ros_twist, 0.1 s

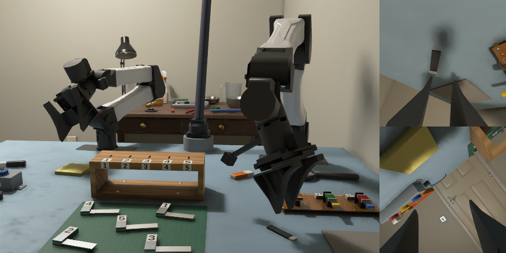R 275 -299 102, 92 8 -38, 11 89 44, 75. L 515 249 47, 32 37 -87, -72 69 3, 30. Camera 1156 206 322, -96 -20 -20, -20 98 0

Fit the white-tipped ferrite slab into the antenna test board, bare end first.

right_twist: {linear: {x: 0.000, y: 0.000, z: 0.000}, angular: {x: 0.00, y: 0.00, z: 0.00}}
right_gripper: {position: 0.075}
left_twist: {linear: {x: 0.015, y: -0.001, z: -0.013}, angular: {x: 0.00, y: 0.00, z: 0.00}}
left_gripper: {position: 0.030}
